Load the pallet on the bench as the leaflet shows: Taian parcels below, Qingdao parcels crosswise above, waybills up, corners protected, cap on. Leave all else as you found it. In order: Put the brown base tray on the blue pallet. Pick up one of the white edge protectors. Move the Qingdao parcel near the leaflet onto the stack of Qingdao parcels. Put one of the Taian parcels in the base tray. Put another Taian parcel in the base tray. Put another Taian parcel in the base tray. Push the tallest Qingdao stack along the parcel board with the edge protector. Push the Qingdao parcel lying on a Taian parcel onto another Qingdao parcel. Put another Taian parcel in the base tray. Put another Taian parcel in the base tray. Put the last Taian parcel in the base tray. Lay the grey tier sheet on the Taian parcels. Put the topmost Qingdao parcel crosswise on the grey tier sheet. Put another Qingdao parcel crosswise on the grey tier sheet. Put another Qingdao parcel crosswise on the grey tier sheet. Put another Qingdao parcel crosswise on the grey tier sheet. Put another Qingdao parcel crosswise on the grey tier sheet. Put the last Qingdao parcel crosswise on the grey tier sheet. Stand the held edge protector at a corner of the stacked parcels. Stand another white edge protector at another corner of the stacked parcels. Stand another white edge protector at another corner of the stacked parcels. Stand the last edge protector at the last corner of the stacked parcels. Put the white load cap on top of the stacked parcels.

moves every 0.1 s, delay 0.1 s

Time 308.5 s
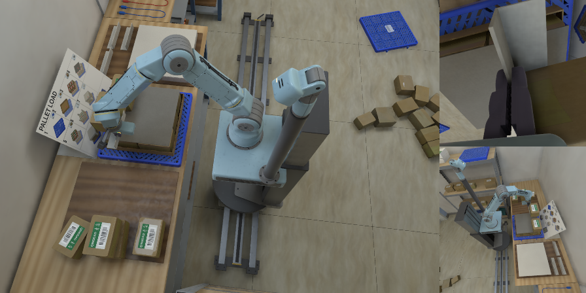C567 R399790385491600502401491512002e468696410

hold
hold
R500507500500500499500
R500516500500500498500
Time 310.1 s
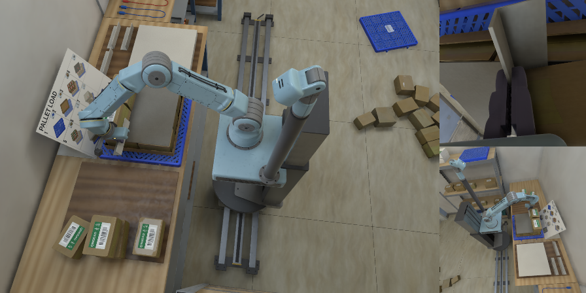C567 R397808385529596498405529511002e448718411

R522499498500500498500
R525501498500500497500e508490506
R523502498
R518502498
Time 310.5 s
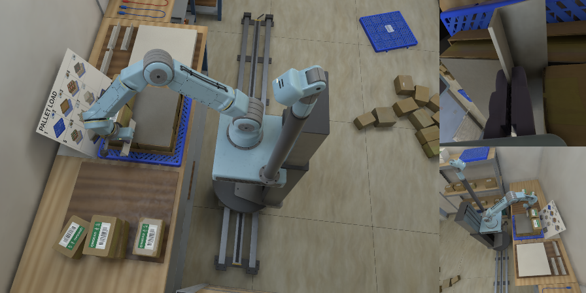C567 R405807384534594497407534511002e450714412

R510501498
R504500499500500501500
R501500501500500506500
R500500502501500512500
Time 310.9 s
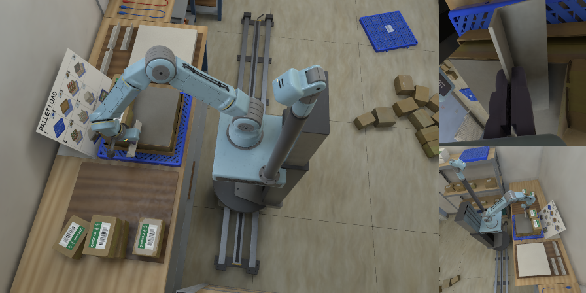C567 R410808384533594497406533511002e454711413

R499499504502500518500
R497499504503500521500
R493498503502500514500
R488499502
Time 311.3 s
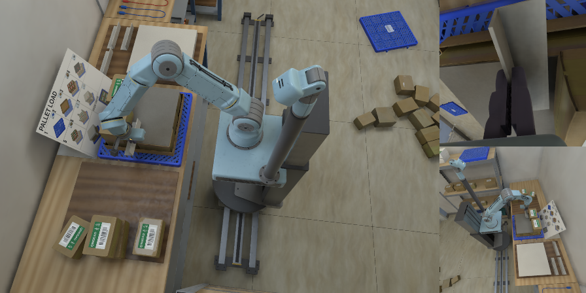C567 R410808385510599500401510512002e460704411

R489501502500500501500
hold
hold
hold
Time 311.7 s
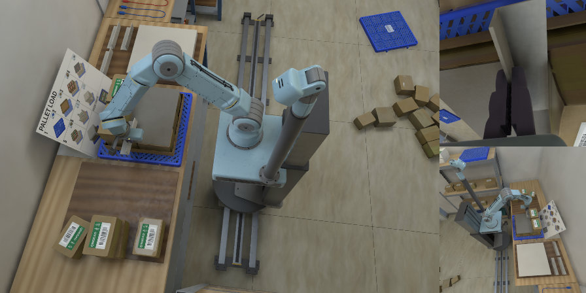C567 R406808386505600500401505512002e460704411

hold
R503486500
R506470499
R506453498e524479502
